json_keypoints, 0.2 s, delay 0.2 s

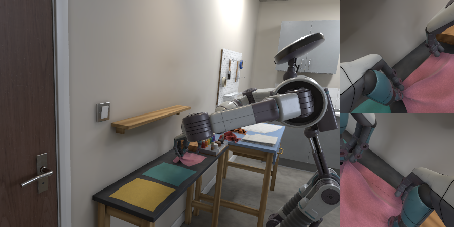R 687 -140 835, 4 1 -100, 99 17 4, 54, tips 21 20 153, 30 95 155, 6 95 155. L 689 48 861, 3 -1 -100, -98 18 -3, 0, tips 23 -50 154, 34 -67 155, 5 -58 153. Base. Camera 51 1520 1437, 44 -88 -19, -89 -46 6
{"right": {"points": [682.7, -141.0, 954.5, 650.6, -145.7, 833.1, 723.9, -133.4, 836.0], "thumb": [21.5, 20.2, 153.0], "index": [30.0, 95.1, 154.8], "middle": [5.7, 94.8, 154.8]}, "left": {"points": [686.3, 49.3, 981.1, 679.6, 50.0, 860.8, 699.3, 46.4, 861.4], "thumb": [23.5, -50.3, 153.8], "index": [34.4, -66.6, 155.1], "middle": [5.3, -58.1, 153.5]}, "base": [0.0, 0.0, 0.000]}

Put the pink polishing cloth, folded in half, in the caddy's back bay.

{"right": {"points": [682.8, -141.2, 948.5, 650.8, -145.8, 827.1, 723.9, -133.5, 830.0], "thumb": [21.7, 20.3, 153.1], "index": [29.3, 95.6, 154.9], "middle": [5.5, 94.4, 154.7]}, "left": {"points": [686.3, 49.2, 981.1, 679.6, 50.0, 860.9, 699.3, 46.4, 861.4], "thumb": [24.7, -81.0, 140.2], "index": [29.1, -46.6, 146.2], "middle": [6.5, -51.1, 149.5]}, "base": [-0.1, -0.2, 0.000]}
